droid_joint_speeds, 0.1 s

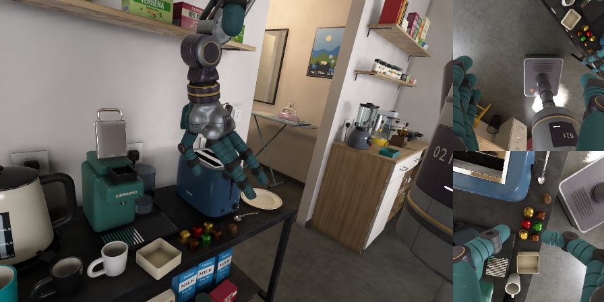R joints 5 65 1 92 -52 44 -106, 649 -224 209, -15 -19 -97, -86 52 3, 59, tips 0 -51 229, 37 164 207, 0 35 211, -37 164 207. L joints -15 25 -13 109 -20 49 107, 621 203 581, 0 0 -100, 0 -100 0, 202, tips 0 120 232, 37 -117 234, 0 -117 234, -37 -117 234. Torso joints 435. Camera 601 461 502, 1 -95 -30, -99 -5 13

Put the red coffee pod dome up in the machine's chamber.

[-0.04, 0.25, 0.02, -0.20, -0.17, 0.07, -0.35, 0.76, 0.000, 0.032, -0.063, 0.000, 0.000, 0.000, 0.000, 0.000, 0.000, 0.000, 0.000, 0.000, 0.00, 0.00, 0.00, 0.00, 0.00, 0.00, 0.00, 0.00, 0.000, 0.000, 0.000, 0.000, 0.000, 0.000, 0.000, 0.000, 0.000, 0.000, 0.000, 0.000, 0.000]
